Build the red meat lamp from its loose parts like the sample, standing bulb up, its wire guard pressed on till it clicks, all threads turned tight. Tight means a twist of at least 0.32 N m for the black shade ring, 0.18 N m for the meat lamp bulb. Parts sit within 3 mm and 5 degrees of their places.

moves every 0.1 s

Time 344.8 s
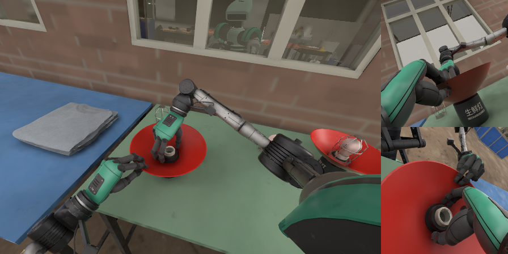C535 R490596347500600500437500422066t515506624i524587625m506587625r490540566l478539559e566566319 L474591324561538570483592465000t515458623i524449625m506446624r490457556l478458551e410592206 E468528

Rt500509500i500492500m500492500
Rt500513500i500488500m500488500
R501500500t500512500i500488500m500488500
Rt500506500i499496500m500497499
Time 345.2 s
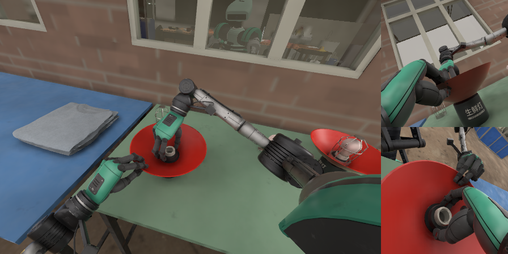C535 R490595347500600500437500422052t515513625i525580626m506579626r490540566l478539559e566566319 L474591324561538570483592465000t515458623i524449625m506446624r490457556l478458551e410592206 E468528

R501500500500502500500t502526495i498488498m500489496r500500498l501500498
R501501500500514499500t504543486i497479495m500480493r500500497
R500502500500528499500t505548482i497476494m499477492l501501497
R501503500500541500500t506549482i497473494m499475492r500500497
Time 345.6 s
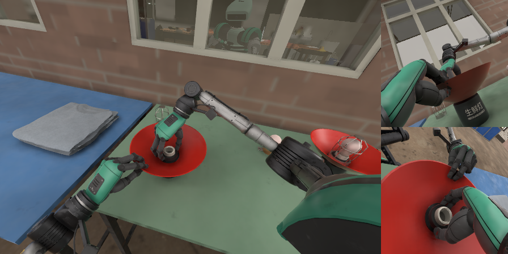C535 R490596347501600500417501444049t515516624i524580625m505579625r490540563l479540557e571566317 L474591324561538569483592465000t515458623i524449625m506446624r490457556l478458551e410592206 E468528

R501503500501551500500r500500497l501501498
R501503500501555500500l500500498
R500503500501555500500t505548481r500500497l500500498
R500504500501555500500
